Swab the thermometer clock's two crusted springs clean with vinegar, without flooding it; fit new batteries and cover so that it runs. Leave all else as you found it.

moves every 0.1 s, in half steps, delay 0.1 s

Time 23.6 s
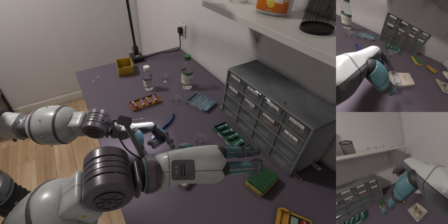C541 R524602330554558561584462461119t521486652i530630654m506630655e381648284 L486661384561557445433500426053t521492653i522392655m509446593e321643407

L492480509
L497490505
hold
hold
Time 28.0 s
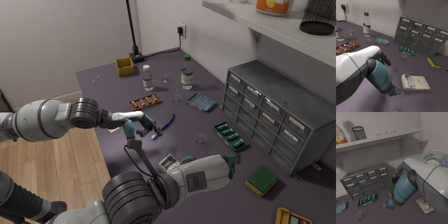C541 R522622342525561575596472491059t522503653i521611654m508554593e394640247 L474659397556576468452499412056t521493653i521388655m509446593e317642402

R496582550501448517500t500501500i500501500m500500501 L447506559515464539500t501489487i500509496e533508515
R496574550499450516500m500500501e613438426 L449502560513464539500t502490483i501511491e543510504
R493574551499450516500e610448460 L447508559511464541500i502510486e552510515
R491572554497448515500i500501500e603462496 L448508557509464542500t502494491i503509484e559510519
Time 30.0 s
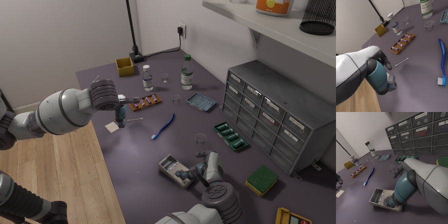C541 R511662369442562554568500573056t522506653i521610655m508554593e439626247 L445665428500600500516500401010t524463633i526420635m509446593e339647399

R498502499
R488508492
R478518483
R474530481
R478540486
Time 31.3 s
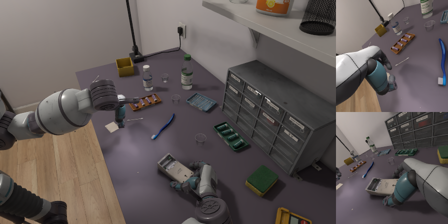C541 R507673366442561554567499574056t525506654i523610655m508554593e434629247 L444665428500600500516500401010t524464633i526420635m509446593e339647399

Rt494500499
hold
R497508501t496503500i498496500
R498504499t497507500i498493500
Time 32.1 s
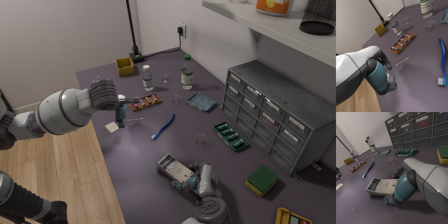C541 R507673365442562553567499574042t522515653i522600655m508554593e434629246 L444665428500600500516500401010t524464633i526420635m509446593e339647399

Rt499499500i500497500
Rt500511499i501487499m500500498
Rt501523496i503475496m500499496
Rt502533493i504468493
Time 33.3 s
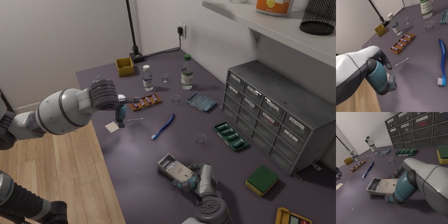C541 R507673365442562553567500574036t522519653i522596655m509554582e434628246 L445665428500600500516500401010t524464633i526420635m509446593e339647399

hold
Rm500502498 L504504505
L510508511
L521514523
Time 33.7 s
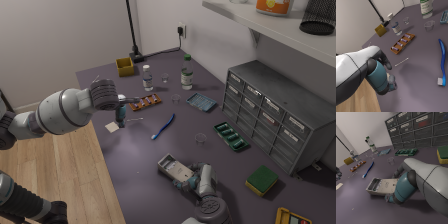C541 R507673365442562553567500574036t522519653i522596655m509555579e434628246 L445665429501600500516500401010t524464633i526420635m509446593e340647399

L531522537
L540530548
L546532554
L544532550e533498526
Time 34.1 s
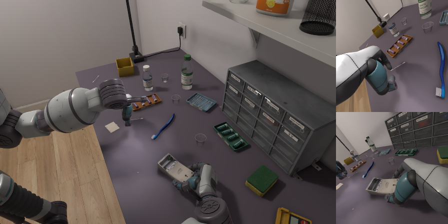C541 R507673365442562553567500574037t522519653i522596655m509556578e434628246 L452670437500600500516500401010t524464633i526420635m509446593e346647402

L536530543
L522526529
L508522513
L501518503
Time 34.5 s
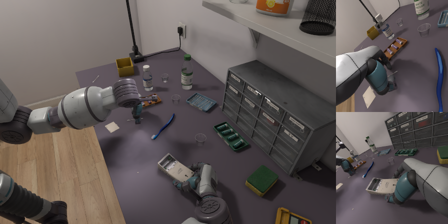C541 R507673365442562553567500574037t522519653i522596655m509556578e434628246 L458676444500600499516499401010t524464633i526420635m509446593e350647405

L498516499
L498512499
hold
hold
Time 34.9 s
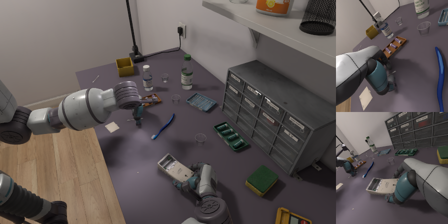C541 R506673365442562553567500574037t522519653i522596655m509556578e434628246 L458678445501600500516500401010t524463633i526420634m509446593e349647405

L501506496t500499500
L502502494t500495500i500503501
hold
L501502498i500503501
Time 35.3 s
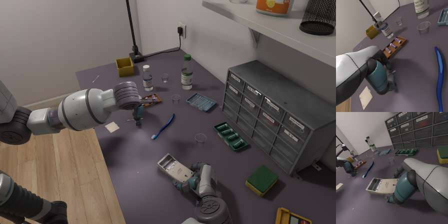C541 R506673365442562553567500574037t522519653i522596655m509556578e434628246 L459678444501600500516500401005t524460633i526423634m509446593e350647405

Lt500498500i500504501
Lt500498500i500504501
Lt500498500i500504501
Lt500497500i501504501
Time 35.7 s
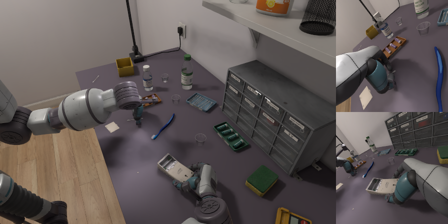C541 R507673365442562553567500574037t522519653i522596655m509556578e434628246 L459678444501600500516500401001t524458633i527427635m509446593e350647405

Lt500497500i501504501
Lt500496500i501504501
Lt500496500i500504500
Lt500496500i500504500
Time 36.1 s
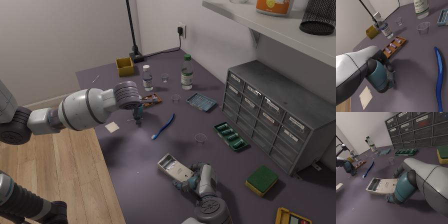C541 R507673365442562553567500574037t522519653i522596655m509556578e434628246 L459678444501600500516500401000t524454633i528432635m509446593e350647405

Lt500496500
Lt500496500
Lt500499499i500501500
L499502497t500498498i500503499m500500497
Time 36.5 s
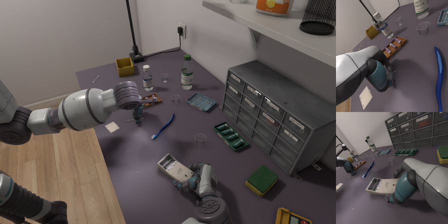C541 R507673365442562553567500574037t522519653i522596655m509556578e434628246 L459678444501600500516500401000t524451634i528434635m509446593e350647405

L498496499t500497498m500501496
L498484499i501504498
L500464500t501496498m500500496
L504448505i501504498m500500496e513498516
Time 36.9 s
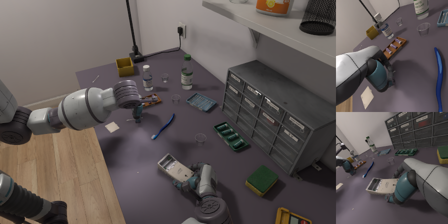C541 R507673365442562553567500574037t522519653i522596655m509556578e434628246 L459674444501600500516500401000t524451633i528435635m509446588e350647405

L516436523500504493500t501495498i501505498m500500496e515496529
L531430547501510484500m500500496e513494539
Rt504534493 L545430570502514475500m500500496e509492544
L553432583501516469500e505488551
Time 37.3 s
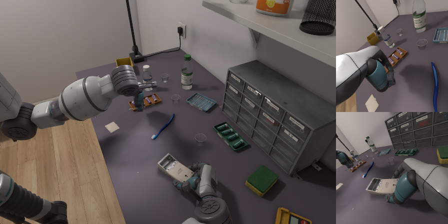C541 R507673365442562553567500574037t522519653i522596655m509556578e434628246 L465660452511599500510499400000t524451633i528435635m509446583e353646412

L558434590501518465500m500499497e501488553
L559436593501518462500e495486554
L556444597500520460500
L555446603498522456500m500499498
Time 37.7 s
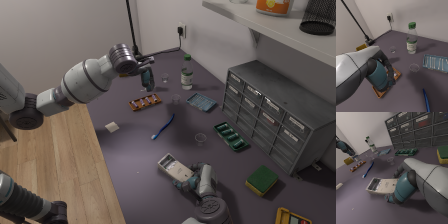C541 R507673365442562553567500574037t523519653i522596655m509556578e434628246 L478647471535594497496499400000t524451633i528435635m509445580e354643424

L548462606496524452500
L543478609492524450500e456480553
L533502610489526447500e448478554
L527520608486524448500e447474559
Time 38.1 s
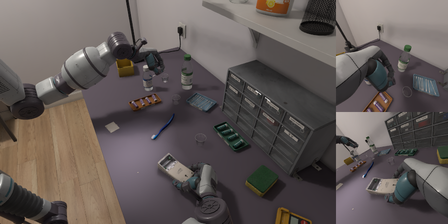C541 R507673365442562553567500574037t523519653i522596655m509556578e434628246 L489641493561577484477498403000t524451633i528435635m509444579e347638436

L518536597486522452500
L516534589487520458500
L512534577488516463500
L507530562491512470500
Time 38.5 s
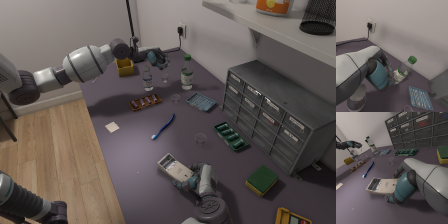C541 R507673365442562553567500574037t523519653i522596655m509556578e434628246 L494646510577555466461498408000t524451633i528435635m509444579e340630451

L504526548494508477500
L505522544493508481500e497460555
L504520538494508484500e510474535
L504516534494506487500
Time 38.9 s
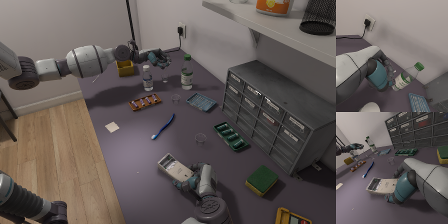C541 R507673365442562553567500574037t523519653i522596655m509556578e434628246 L495650519581542459455500411000t524451633i528435635m509444579e339622462

L503512521497502491500
hold
hold
L500500500500500500500
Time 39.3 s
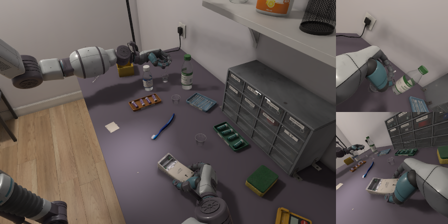C541 R507673365442562553567500574037t523519653i522596655m509556578e434628246 L495651522582537457454500411000t524451633i528435635m509444579e341623462

hold
hold
hold
L498510496
L497522493
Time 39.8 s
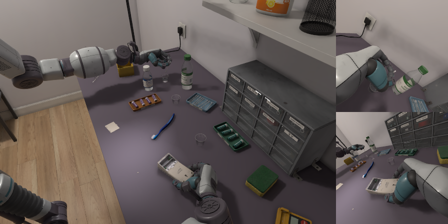C541 R507673365442562553567500574037t523519653i522596655m509556578e434628246 L495651522582537457454500411000t524451633i528435635m509444579e342623461

L496534495
L496538499
L493542503
L493542503
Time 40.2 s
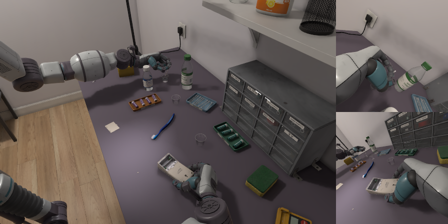C541 R507673365442562553567500574037t523519653i522596655m509556578e434628246 L494658521582538457453500411000t524451633i528435635m509444579e344626457

L496534502
L499520502
L499498502
L499482502e486488515
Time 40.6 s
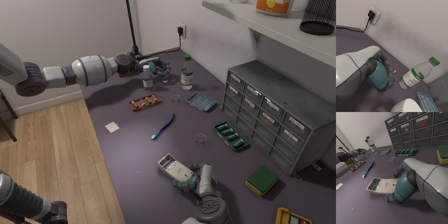C541 R507673365442562553567500574037t523519653i522596655m509556578e434628246 L494664521582537457453500412000t524451633i528435635m509444579e346628455

L492480505e482488517
L487490506e485494509
L483498508e487498501
L485496509e493498500
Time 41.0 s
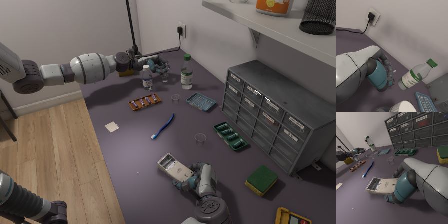C541 R507673365442562553567500574037t523519653i522596655m509556578e434628246 L492661522582538457454500411000t524451633i528435635m509444579e342626457

L488498507e496500499
L493502503e496500499
L497502501
hold
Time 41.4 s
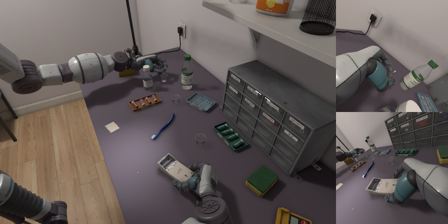C541 R507673365442562553567500574037t523519653i522596655m509556578e434628246 L490661523582538457454500411000t524451633i528435635m509444579e341626457

L499498502
Rt502534493
hold
L498498499
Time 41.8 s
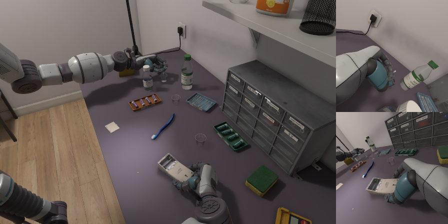C541 R507673365442562553567500574037t523519653i522596655m509556578e434628246 L490661524582538457454500411000t524451633i528435635m509444579e341626457

hold
hold
L499500502
hold
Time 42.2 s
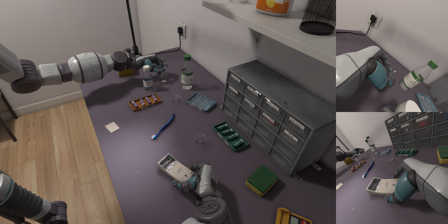C541 R507673365442562553567500574037t523519653i522596655m509556578e434628246 L489660524582538457454500411000t524451633i528435635m509444579e341626457

L499498502
hold
L505496496
L512494493
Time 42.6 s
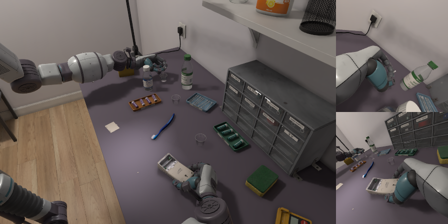C541 R507673365442562553567500574037t523519653i522596655m509556578e434628246 L489660524582538457454500411000t524451633i528435635m509444579e341626458

L517486492
L517478492
L514470493i501505497
L512468493
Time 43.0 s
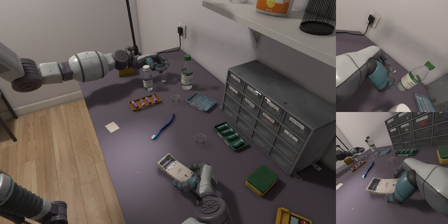C541 R507673365442562553567500574037t523519653i522596655m509556578e434628246 L492657522582537457454500411000t524451633i528435635m509444579e341624460

L508478495
hold
hold
hold
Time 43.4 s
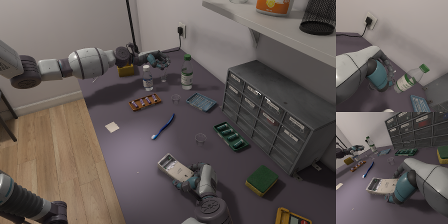C541 R507673365442562553567500574037t523519653i522596655m509556578e434628246 L494653521582538457454500411000t525451633i529435635m509444579e340623461

L499492490
L498480477500502500500
L498462456
L498446437500504500500
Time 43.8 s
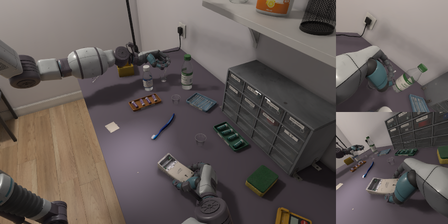C541 R507673365442562553567500574037t523519653i522596655m509556578e434628246 L494650518582538457453500412000t525451633i529435635m509444579e336622462

L499430418500506500500
L498420408498506499500e471520467
L498416401498506499500
L499420399500506500500
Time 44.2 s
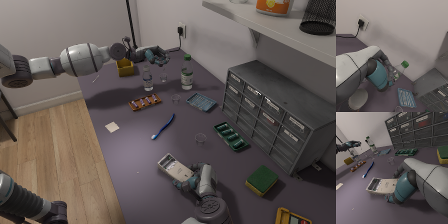C541 R507673365442562553567500574037t523519653i522596655m509556578e434628246 L493635501581537454451500413000t525451633i529435635m509444579e330625456

L499432399500506500500
L500452397498508499500
L501480393498508499500
L501504388501508498500
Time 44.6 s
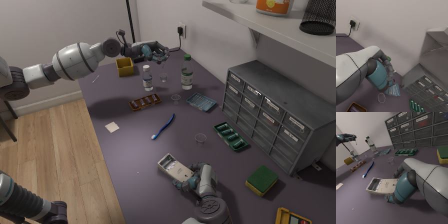C541 R507673365442562553567500574037t523519653i522596655m509556578e434628246 L493623480579538451447500415000t525451633i529435635m509444579e330631446

L500528383500508500500
L500540383498508499500
L501546381498508499500
L502542380500508500500
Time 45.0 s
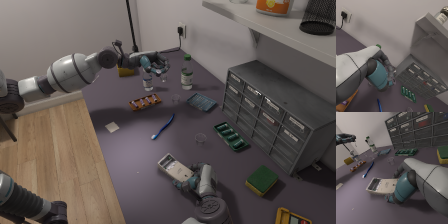C541 R507673365442562553567500574037t523519653i522596655m509556578e434628246 L493629455576538447443500418000t525451633i529435635m509444579e328638430

L502536377500508500500
L501532374500508500500
L499530373498508499500
L498532375498506499500e490514420
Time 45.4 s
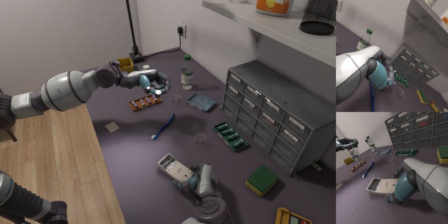C541 R507673365442562553567500574037t523519653i522596655m509556578e434628246 L493637429574538444439500421000t525451633i529435635m509444579e326643412

L499536377500506500500e485506447
L499536377500508500500e482498481
L498538379500508500500e483496493
L497540381500508500500e489502469
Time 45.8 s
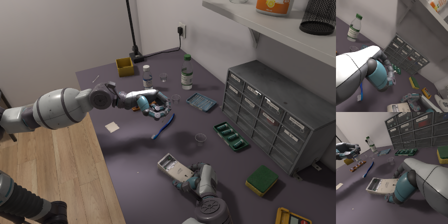C541 R507673365442562553567500574037t523519653i522596655m509556578e434628246 L493644403571537440436500424000t525451633i529435635m509444579e323644404

L497538391500506500500e493504445
L497530405498506499500e497504443
L501520433e499502458
L499516461e499502476
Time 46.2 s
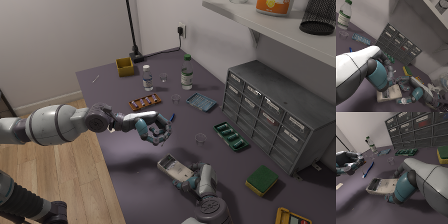C541 R507673365442562553567500574037t523519653i522596655m509556578e434628246 L492651381569537437433501426000t525451633i529435635m509444579e322645392

L499506483499502502500e501500491
Le499500502
hold
hold
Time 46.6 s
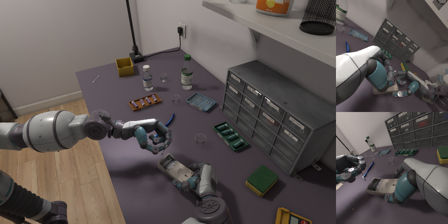C541 R507673365442562553567500574037t523519653i522596655m509556578e434628246 L492652378568537437432500427000t525451633i529435635m509444579e322645391

hold
hold
hold
L509508494500498500500
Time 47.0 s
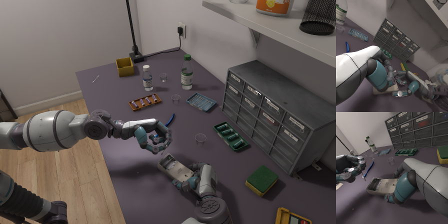C541 R507673365442562553567500574037t523519653i522596655m509556578e434628246 L492652378568537437432500427000t525451633i529435635m509444579e322645391

L518516483
L525528473500496500500
L526534471500494500500
L515538481
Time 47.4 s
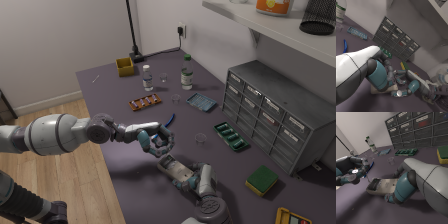C541 R507673365442562553567500574037t523519653i522596655m509556578e434628246 L496657374569537438433500425000t525451633i529435635m509444579e326645383

L500536493
L489524498
L487512494
L493498493
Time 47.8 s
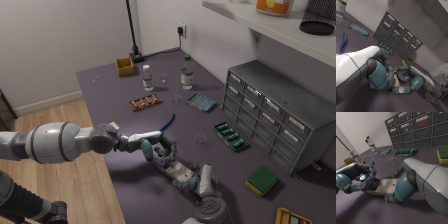C541 R507673365442562553567500574037t523519653i522596655m509556578e434628246 L496663372570537439434500425000t525451633i529435635m509444579e325645381

L499494494
L501498498
L499506502
L499502502
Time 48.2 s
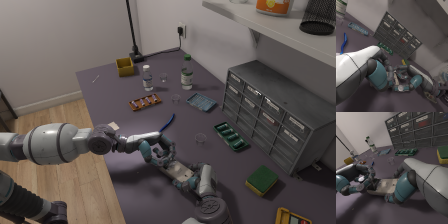C541 R507673365442562553567500574037t523519653i522596655m509556578e434628246 L495663371570537439434500425000t525451633i529435635m509444579e325645381

L501494498
L501498498
L500506500
L497502501
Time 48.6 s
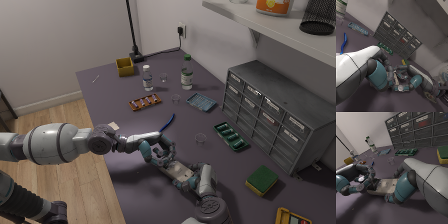C541 R507673365442562553567500574037t523519653i522596655m509556578e434628246 L495663371570537439434500425000t525451633i529435635m509444579e325645381

L497494501
L497498501
L499506502
L500502500
